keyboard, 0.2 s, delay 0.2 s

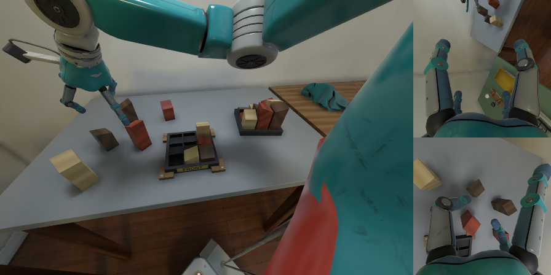R -284 174 320, -43 87 23, 44 -2 90, 55, tips 0 -34 123, 94 0 110, 0 34 123, -96 0 108. L -416 -41 -241, -9 52 85, 92 37 -13, 126, tips 0 73 123, 73 0 123, 0 -73 123, -73 0 123. Base. Head -46 43. Camera 352, 0 68 73, 100 0 0

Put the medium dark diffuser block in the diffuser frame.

R> a13 f30 w4 k1 e2 l1 x1
